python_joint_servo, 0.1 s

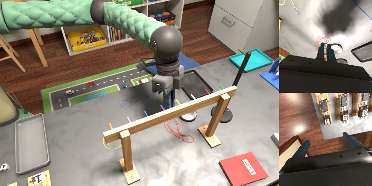R joints 86 11 -60 74 77 -116 58, 885 54 179, 0 0 -100, 0 100 0, 110. L joints 20 84 -5 87 84 -88 28, 677 839 67, 28 0 -96, -49 86 -14, 9. Torso joints 457. Camera 1037 585 586, -63 26 -73, 40 92 -1
right.servo_j([1.494, 0.200, -1.055, 1.292, 1.336, -2.019, 1.017])
right.gripper.move(0.110)
left.servo_j([0.346, 1.460, -0.093, 1.526, 1.460, -1.530, 0.496])
left.gripper.move(0.009)
torso.move(0.457)

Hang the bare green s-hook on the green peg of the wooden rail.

right.servo_j([1.493, 0.201, -1.055, 1.293, 1.335, -2.018, 1.017])
left.servo_j([0.217, 1.551, -0.049, 1.531, 1.558, -1.390, 0.642])
